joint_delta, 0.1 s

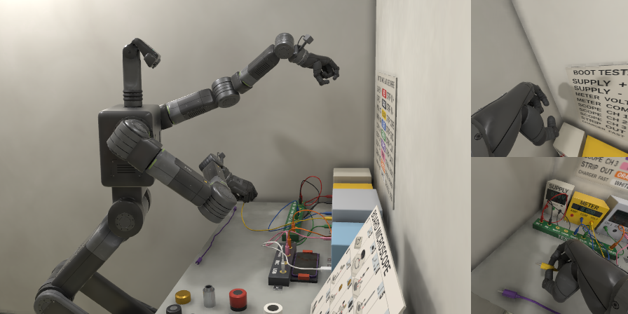R joints 53 2 -84 104 6 -95 111, 396 144 807, 13 37 -92, 96 -27 3, 0, tips 18 35 105, 19 57 107, 6 44 63, -10 42 56, -22 42 51. L joints 110 -1 -57 40 32 -82 66, 723 60 1259, 42 -15 -90, -81 -50 -30, 12, tips 17 -28 106, 17 -67 108, 6 -43 74, -10 -40 66, -22 -39 59. Torso joints 262. Base. Camera 269 -1490 1339, 6 98 -21, 100 -7 -5

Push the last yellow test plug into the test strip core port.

R546489494489528473425500t501506497i501494497m500500500r499501500l500500500 L500500500501500500500499t500500500i500501500m500500500r500500500l500500500 B500500500
